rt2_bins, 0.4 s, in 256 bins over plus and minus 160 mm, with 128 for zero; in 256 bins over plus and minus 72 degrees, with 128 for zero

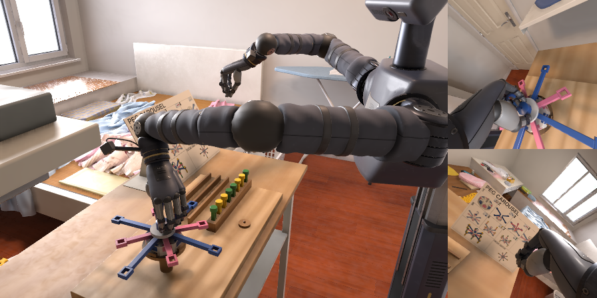R 546 -306 1147, 14 -2 -99, 98 -17 14, 0, tips 14 39 123, 21 48 125, 4 50 125, -12 51 122, -28 53 109. L 594 293 1002, 0 0 -100, 58 -82 0, 25, tips 15 -27 124, 21 -67 125, 4 -66 125, -13 -63 121, -28 -66 109. Base. Camera 328 914 1486, 17 -89 -41, -98 -19 0

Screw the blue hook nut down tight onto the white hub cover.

0 128 128 128 128 128 128 255 128 128 128 128 128 128 128 128 128 128 128 128 128 128 128 128 128 127 128 128 110 233 128 122 127 128 129 127 128 131 127 128 127 129 128 128 128 128 128 128
